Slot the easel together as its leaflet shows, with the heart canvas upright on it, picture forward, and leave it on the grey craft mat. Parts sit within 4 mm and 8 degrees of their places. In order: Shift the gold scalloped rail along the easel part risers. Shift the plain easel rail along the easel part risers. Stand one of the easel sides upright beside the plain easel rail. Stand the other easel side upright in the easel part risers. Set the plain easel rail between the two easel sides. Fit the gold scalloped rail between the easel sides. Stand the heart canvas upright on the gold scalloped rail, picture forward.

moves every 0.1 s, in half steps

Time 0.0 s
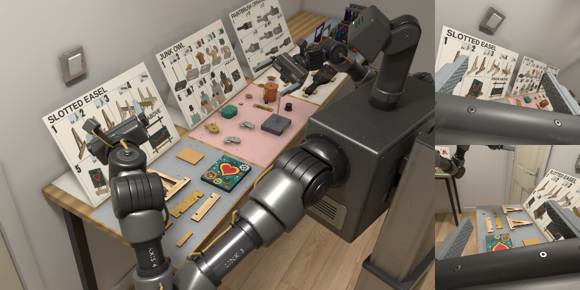C537 R544665549426507433434469569110e650693592 L443641461469507595585457531110e479688365

R500500500500500500460
R500504500502504493460
R499512502504510484460
R499518502507516475500
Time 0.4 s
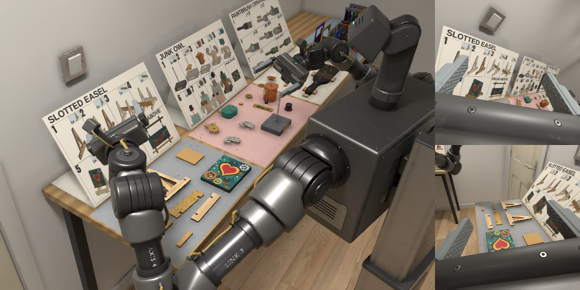C537 R544667549424514436435473571110e650691593 L443641461469507595585457531110e479688365

R497522505507518469500
R499524504509520466500
R499526504508520464460
R499526504510520464460
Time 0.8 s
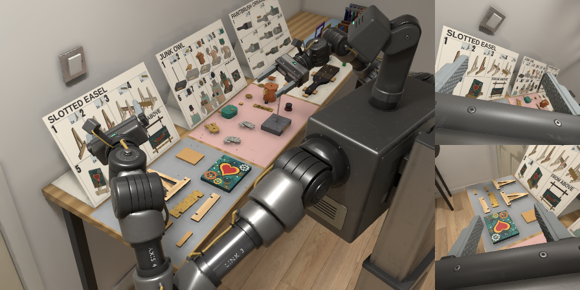C537 R544672550422535448441484579069e648683597 L443641461469507595585457531110e479688365

R499526504510520464500
R499526504510520466500
R501524504509520466500e463430517
R504524505508520464500e468412518
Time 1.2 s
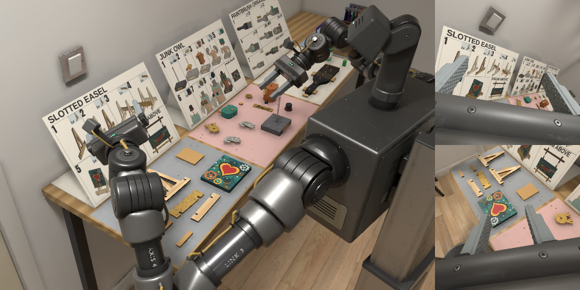C537 R544677551427557462449492586051e641671601 L443641461469507595585457531110e479688365

R504524507510520464500e465400515
R504522505510520466500e463402509
R505522503509520466500e457402503 Le502500499
R506522505508520464500e453404495
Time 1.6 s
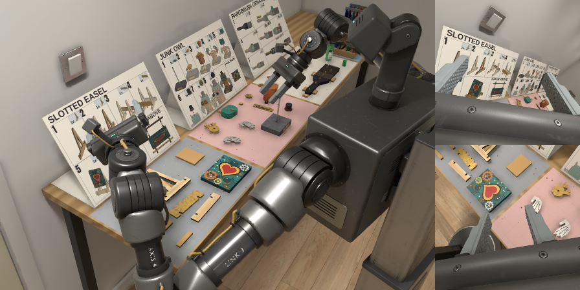C537 R545682552439576476461498592051e633651603 L443641461469507595585457531110e480687365

R506522505508520464500e448404488
R506522505510520464500e445406483
R507520504510520466500e444406475
R507518504509518468500e450418473
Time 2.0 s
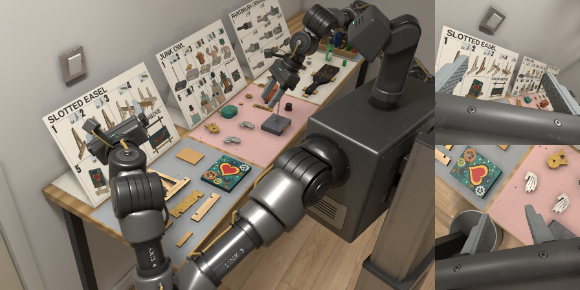C537 R546686553457590489474500597051e622633600 L443641461469507595585457531110e479687365

R505514503506516473500e456434473
R505510503505512482500e471456481
Re486478489
hold
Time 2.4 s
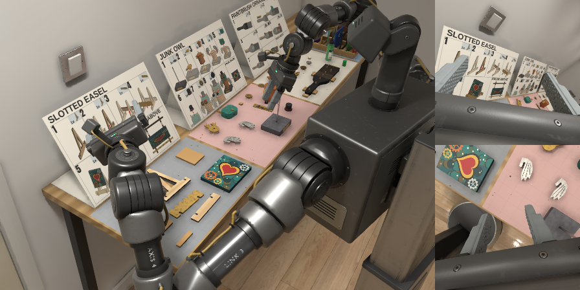C537 R546688553466594494481500598051e616623596 L443641461469507595585457531110e479687365

hold
hold
L500498500
R499490498e500490500 L500490500e500490500
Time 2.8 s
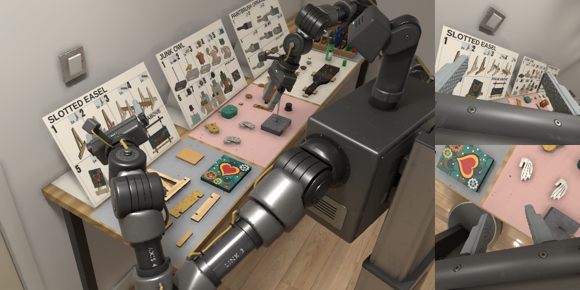C537 R546688553466594494481500598051e616623596 L443641461469507595585457531110e479687365

R500476500e500476500 L500476500e500476500
R500458500e500460500 L502458499e498460501
R502448499e502452499 L502446499e496448499
R500446500e502450499 L502446499e498448499
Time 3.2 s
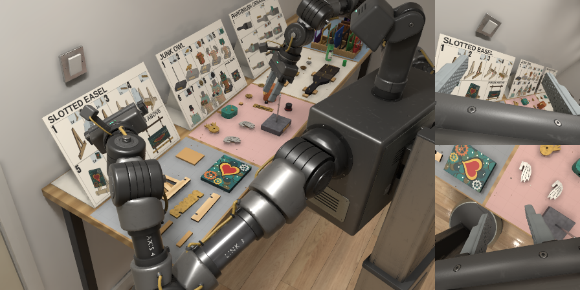C537 R546679553466594494481500598051e617616595 L443632461469507595585457531110e479680365

R500452500e500452500 L500452500e499452498
R500456500e500456500 L500456500e500456500
R500456500e500456500 L500456500e500456500
R500458500e500458500 L500458500e500458500
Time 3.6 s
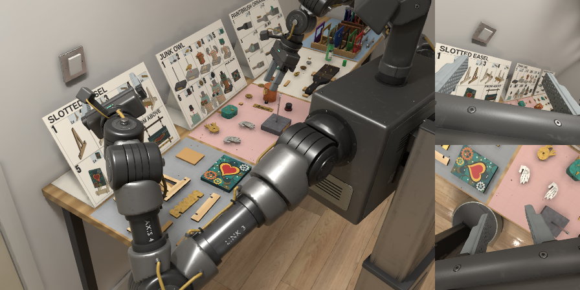C537 R546669553466594494481500598051e617606595 L443623461469507595585457531110e479670365

R500460500e500460500 L500460500e500460500
R500464500e500464500 L500464500e501464502
R500472500e499468502 L500472500e505472503
hold
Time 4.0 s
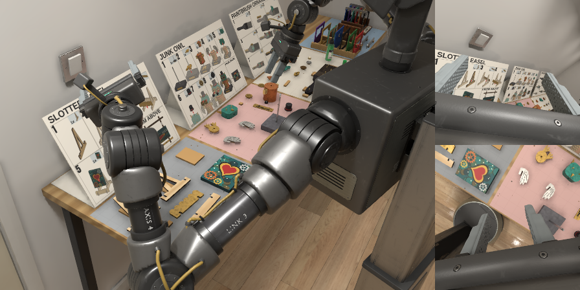C537 R546663553466594494481500598051e616598595 L443616461469507595585457531110e479663365

hold
hold
hold
hold
hold
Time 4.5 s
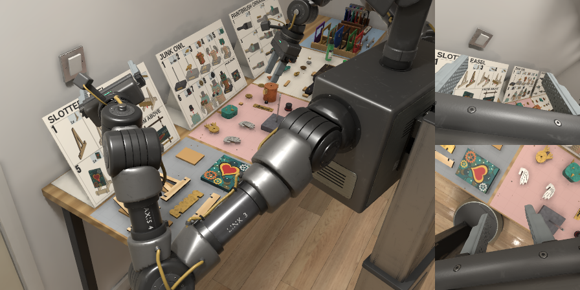C537 R546663553466594494481500598051e616598596 L443617461469507595585457531110e479663365

B500500504
B500500515
L500498500 B500500530
L499500496 B500500544
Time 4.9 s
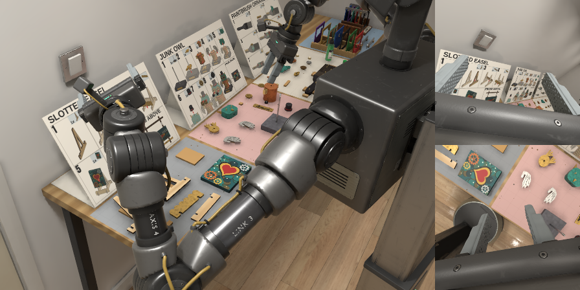C537 R542663551466594492477500597051e610598596 L443616454465507593584457535110e483663360

L500500494 B500500555
R499498496 L500500494 B500500564
R499498498 B500500570
B500500573
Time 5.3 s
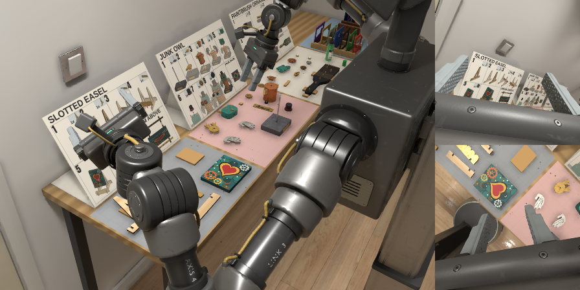C537 R525663536469594486459500591051e583598594 L446616423448507585576457549110e502663338

R500500500 B500500573
L501500498 B500500569
B500500562
B500500551
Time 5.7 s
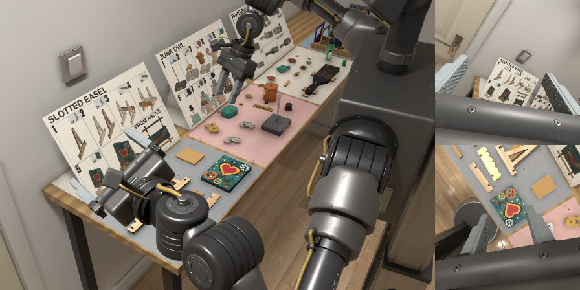C537 R509663517472594480441500581051e554598586 L455616390432507573564457564110e528663319

L499498504 B500500539
L500498506 B500500526
R501500504 L500498506 B501500512
R502500506 L500498506 B508500512
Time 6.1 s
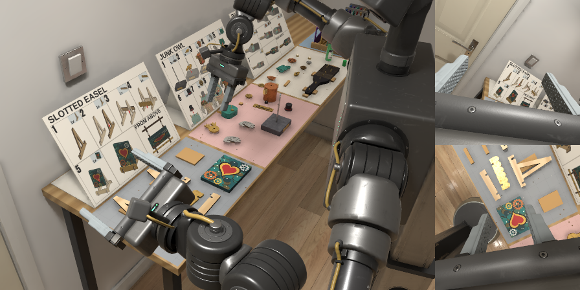C537 R503663509474594478435500576051e542598581 L461616377426507567558457569110e539663313

B521500525
R494502500 L494502502 B535501542
L486508496 B541502550
B539502548
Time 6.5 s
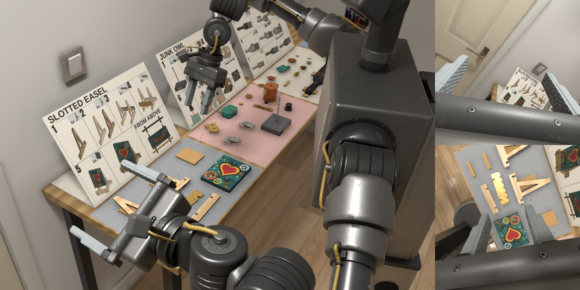C537 R485663501476594475427500568051e516598576 L457616366419507558550457575110e543663310

B528501534
L513494500 B512500515
R519492507 L519488507 B500500508
L517488509 B495500511
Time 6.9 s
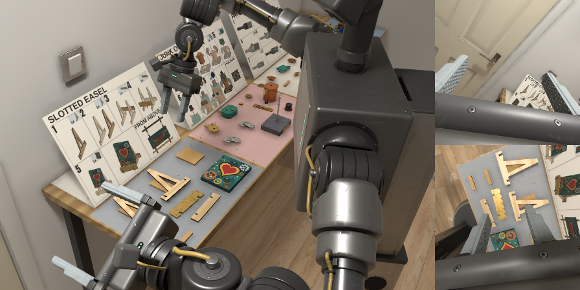C537 R475663494479594474422500563051e501598572 L456617357415507553545457578110e545663308

B496500512
hold
hold
hold
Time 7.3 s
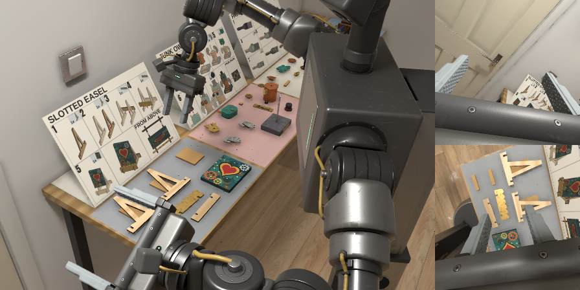C537 R475663491479594473421500561051e500598570 L459617354414507551543457579110e550662306

hold
hold
hold
hold
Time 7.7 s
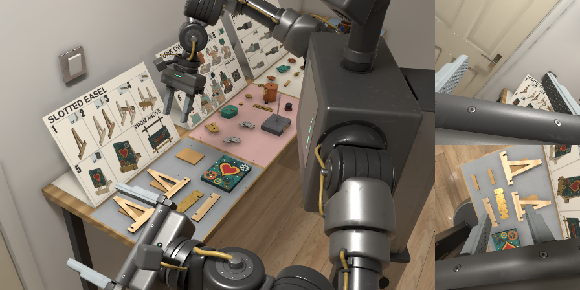C537 R476663492479594473421500561051e500598570 L460616355414507551543457579110e549662306

hold
hold
hold
R511534501e501500502
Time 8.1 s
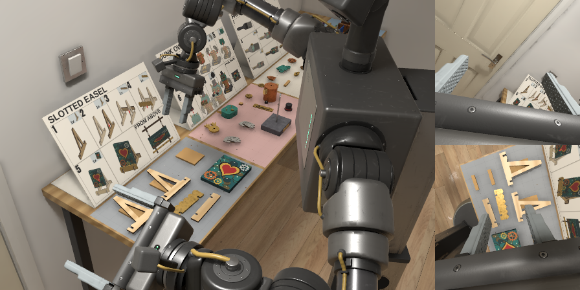C537 R475663492479594473421500561051e500598570 L459616354414507551543457579110e549662306

R518572497e498502499
R522600497e488528495
R524608497e480558496
R527614498e477578492
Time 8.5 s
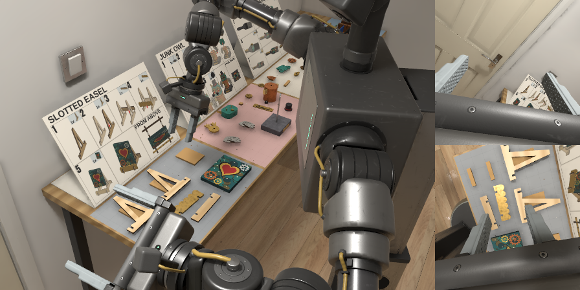C537 R480681491479594473421500561051e498603569 L459616354414507551543457579110e549663306

R527614500
R527612498
R527608498
R524598497e496600501
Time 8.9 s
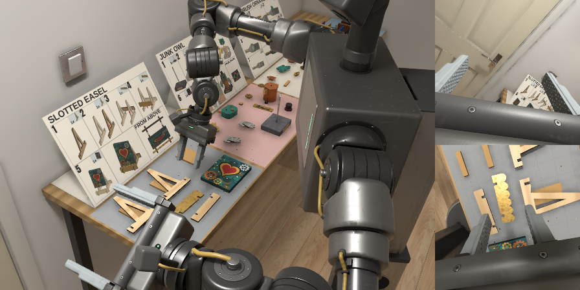C537 R485704491479594473421500561051e494622568 L459616355414507551543457579110e549662306

R520580498
R513546500
R504516501
hold
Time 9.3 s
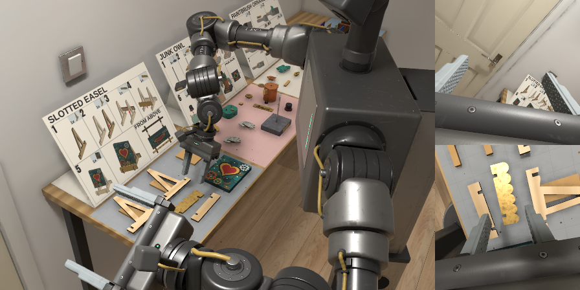C537 R488715491479594473421500561051e495634568 L459616355414507551543457579110e549662306

hold
hold
R496514495
R493530490
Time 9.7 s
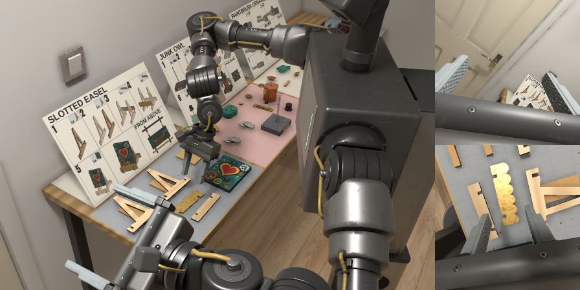C537 R487716490479594473421500561051e494635567 L459616354414507551543457579110e549662306

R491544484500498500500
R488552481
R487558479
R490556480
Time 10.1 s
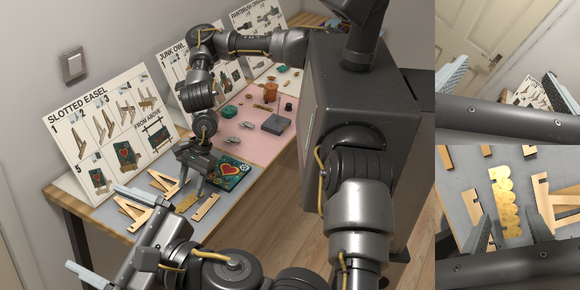C537 R485726486479594473420500560051e494644564 L459616354414507551543457579110e549662306

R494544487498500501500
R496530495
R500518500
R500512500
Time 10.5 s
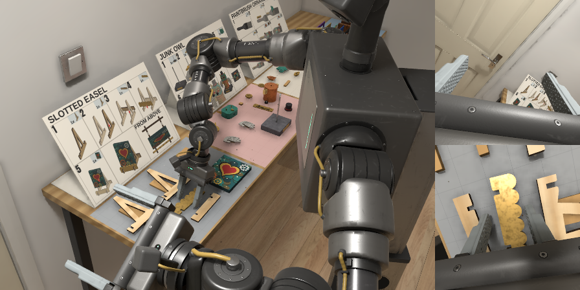C537 R484734485479594472420500560051e495650563 L459616355414507551543457579110e549662306

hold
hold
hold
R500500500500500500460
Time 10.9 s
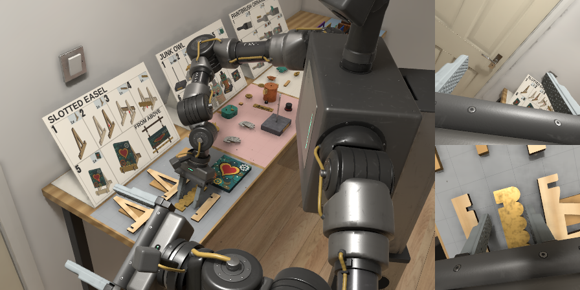C537 R484734485479594472420500560051e496651563 L459616354414507551543457579110e549662306

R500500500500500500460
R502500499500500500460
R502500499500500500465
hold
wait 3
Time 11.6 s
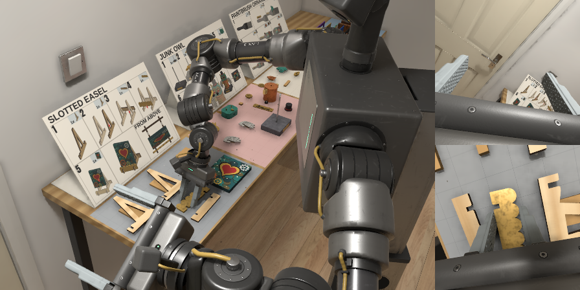C537 R484734485479594472420500560035e496651563 L459616354414507551543457579110e549662306

R500478500
R500458506
R498452534
R497460568e526456565
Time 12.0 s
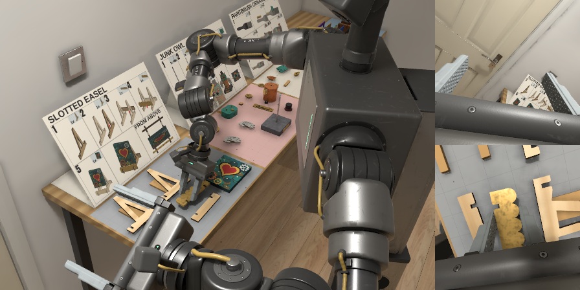C537 R484728487479594472420500560035e496646566 L459616354414507551543457579110e549662306

R494472598
R494486612
R494492619
R493492617
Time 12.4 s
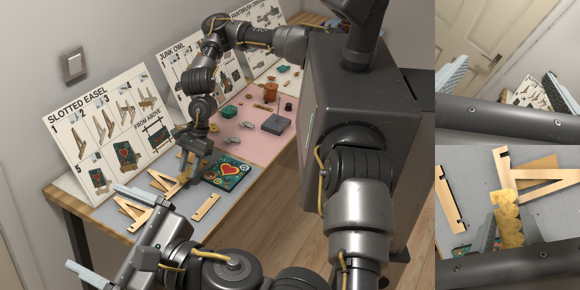C537 R483724509479594472420500560035e508640585 L459616355414507551543457579110e549663306

R493492615
R494496611e579476568
R496514585500498500500e557488543
R497530553e536510523
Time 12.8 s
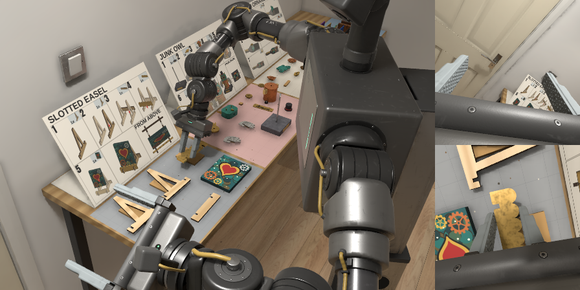C537 R482724530479594472420500560035e524636600 L459616355414507551543457579110e549663307

R501528523
hold
hold
hold
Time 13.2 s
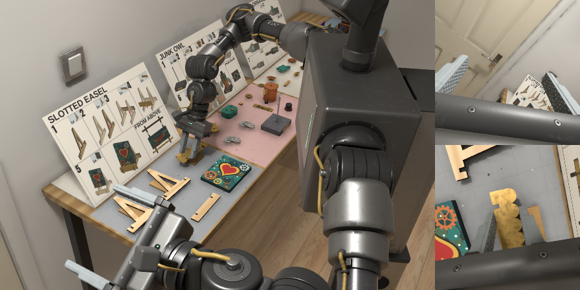C537 R482727533479594472420500560035e526638601 L459616354414507551543457579110e549662306

hold
R500514500
R499528498
R499528498
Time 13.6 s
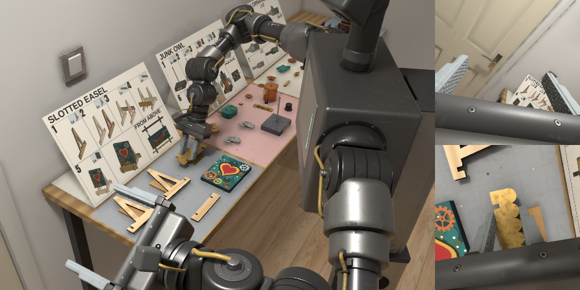C537 R482730533479594472420500560035e526640600 L459616355414507551543457579110e549662306

R502518499
R501508502
R501504502500500500514
hold
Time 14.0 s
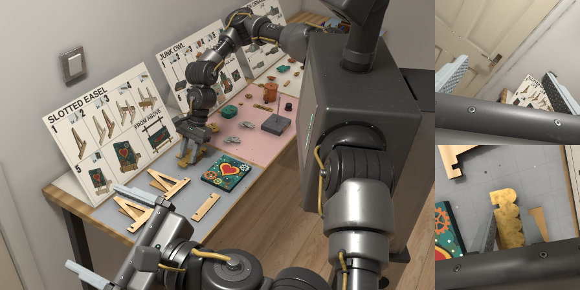C537 R482732533479594472420500560035e526642600 L459616355414507551543457579110e549662306

hold
hold
hold
hold
R502478499
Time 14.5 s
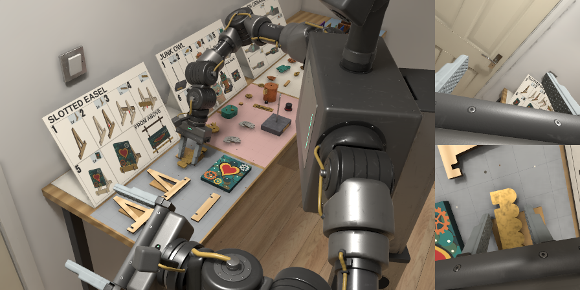C537 R482732533479594472420500560049e526642600 L459616354414507551543457579110e549662306

R504458493500500500492
R514452464
R527462431500496500500
R536476406502494499500e436496455
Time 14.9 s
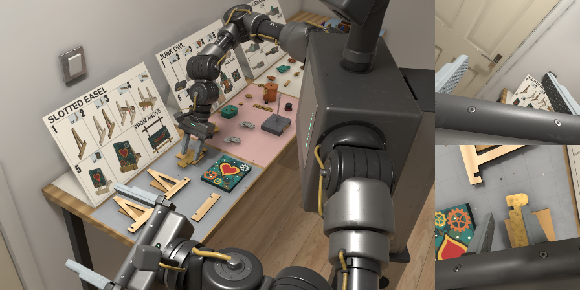C537 R485724526479594472419500559041e523638598 L459616355414507551543457579110e549662306

R540490396502494499500e422504436
R542496391502494499500e416512421
R543498393500494500500e417510410
R544496391500494500500e413508392
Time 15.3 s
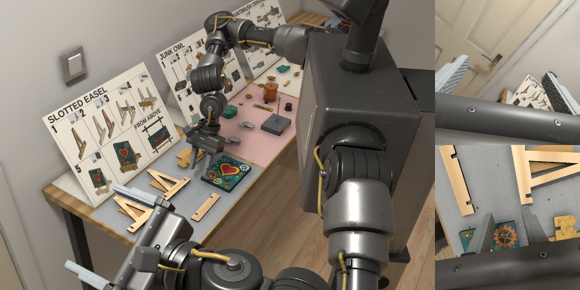C537 R493723504481594472417500555041e506640583 L459616354414507551543457579110e549662306

R544496395500494500500
R538496411
R527498436500496500500
R515498466
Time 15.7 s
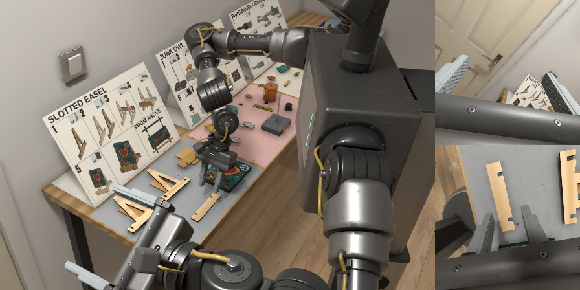C537 R500722486481594471415499553041e493641562 L459616354414507551543457579110e549662306

hold
hold
hold
hold
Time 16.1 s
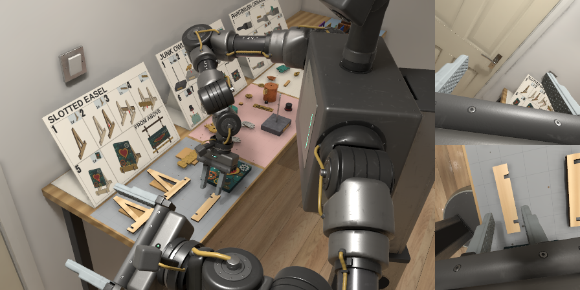C537 R501722485481594471415499552041e492641560 L459616355414507551543457579110e549662306

R496514493
R493528490
R492544486
R490548486
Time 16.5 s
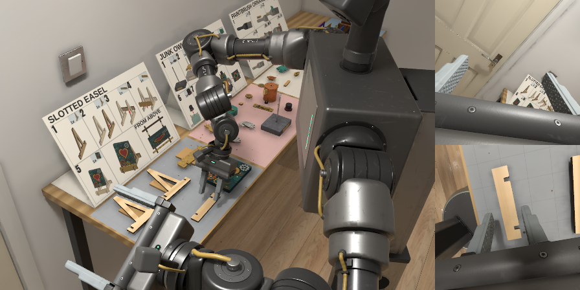C537 R500727483482594471415499552041e493646559 L459616354414507551543457579110e549662306

R493542490
R496528495500500500500
R499516498
R500510500
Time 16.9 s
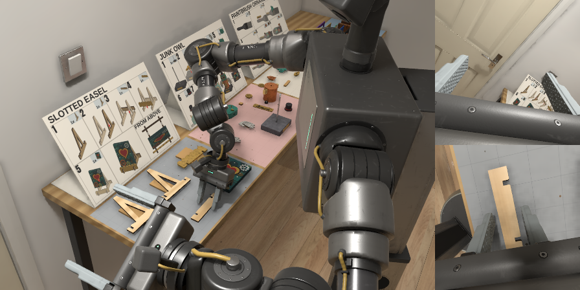C537 R499734481482594471415500552041e494653559 L459616354414507551543457579110e549662306

R501506502
hold
hold
R500500500500500500460
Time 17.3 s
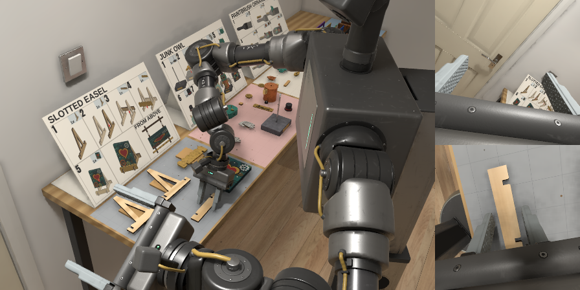C537 R499734481482594471415500552041e495653560 L459616354414507551543457579110e549662306

hold
hold
hold
hold
hold
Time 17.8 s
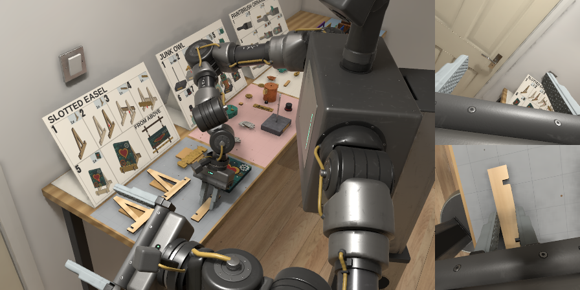C537 R499734481482594471415500552025e495653559 L459616354414507551543457579110e549662306

hold
hold
R501486502
R499468498
R490456482
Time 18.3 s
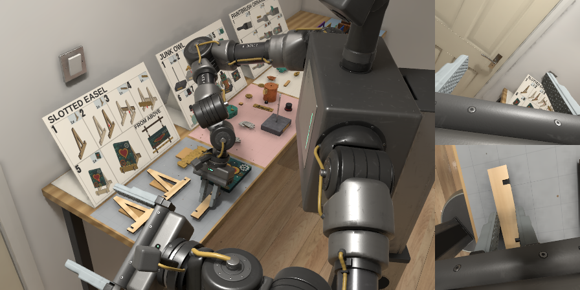C537 R498730481482594471415500552025e494651559 L459616355414507551543457579110e549662306

R482454460e466450450
R470466434
R458480417
R453490408
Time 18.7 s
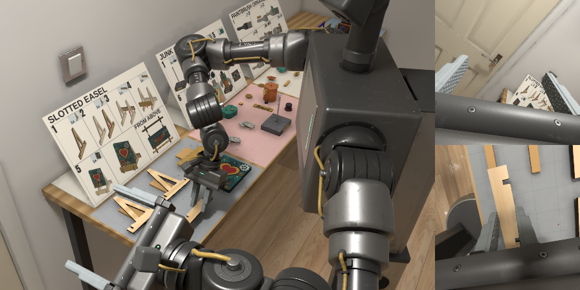C537 R491724467482594471415500552025e487643546 L459616354414507551543457579110e549662306

R453490408
R454492409
R455496413
R469514440
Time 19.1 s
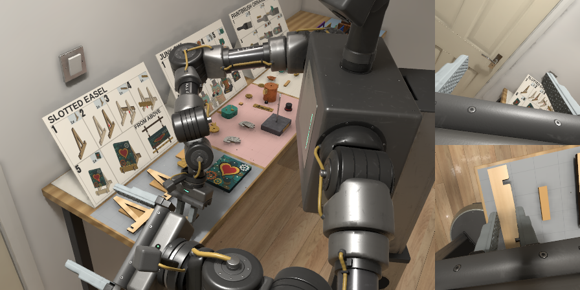C537 R482723449482594471415500552025e484642529 L459616354414507551543457579110e549662306

R486528469
R495524491
hold
hold
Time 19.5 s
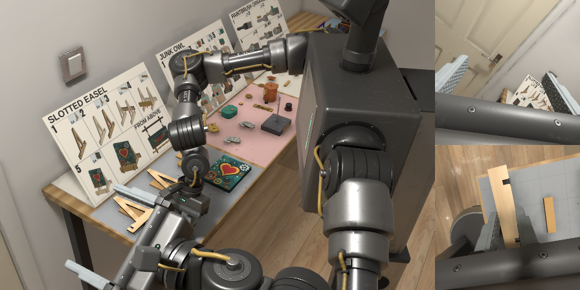C537 R481727447482594471415500552025e484646525 L459616355414507551543457579110e549662306

hold
hold
R502514501500498500500
R502528501
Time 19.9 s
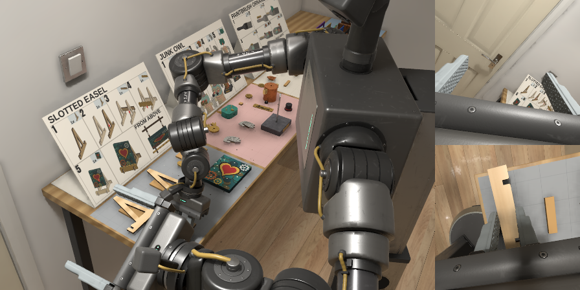C537 R481729447482594471414500551025e485646525 L459616354414507551543457579110e549662306

R501530502
R500518500500500500500
R500508500
R502502499500500500514
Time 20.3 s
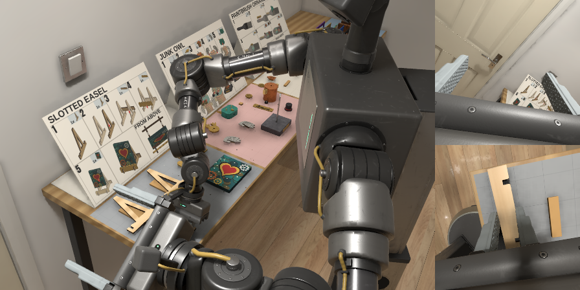C537 R481732447482594471414500551025e485649525 L459616354414507551543457579110e549662306

R500500500500500500513
hold
hold
hold
hold
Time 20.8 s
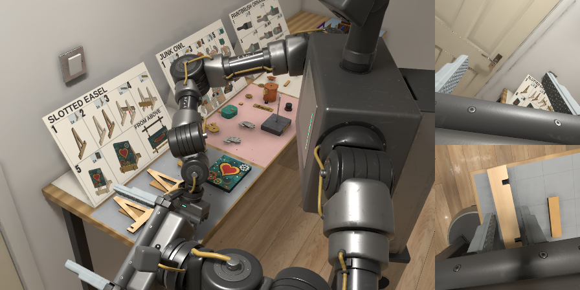C537 R481732447482594471414500551038e485649525 L459616354414507551543457579110e549662306

R502482499
R499464502502502499484
R489454512502512493500
R481460520504524486500
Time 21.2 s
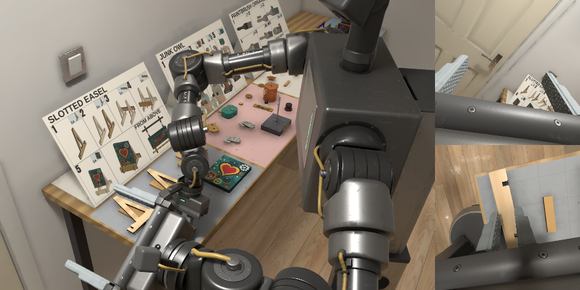C537 R481727447483595472416501554022e484645525 L459616354414507551543457579110e549662306

R473474527505532482500e494468502
R471490528507534481500
R471496528506534479500
R473498527506536479500
